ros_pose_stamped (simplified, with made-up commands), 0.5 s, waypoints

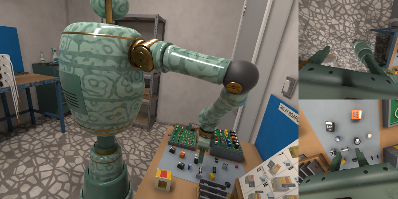R 220 -452 67, 0 0 -100, 96 27 0, 44. L 364 436 439, 0 -1 -100, 0 -100 1, 110. Base. Camera -448 -634 554, 74 59 -32, 64 -77 7
right_pose: {position: {x: 0.2197, y: -0.4522, z: 0.0669}, orientation: {x: 0.604, y: 0.797, z: 0.000, w: 0.002}}
right_gripper: {position: 0.0438}
left_pose: {position: {x: 0.3644, y: 0.4361, z: 0.4394}, orientation: {x: 1.000, y: 0.000, z: -0.002, w: 0.005}}
left_gripper: {position: 0.1100}
base: {forward: 0.0000, left: 0.0000, turn_left: 0.000}

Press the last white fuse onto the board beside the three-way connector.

right_pose: {position: {x: 0.2083, y: -0.4671, z: 0.0429}, orientation: {x: 0.566, y: 0.824, z: 0.000, w: 0.003}}
left_pose: {position: {x: 0.3649, y: 0.4362, z: 0.4392}, orientation: {x: 1.000, y: 0.000, z: -0.002, w: 0.004}}
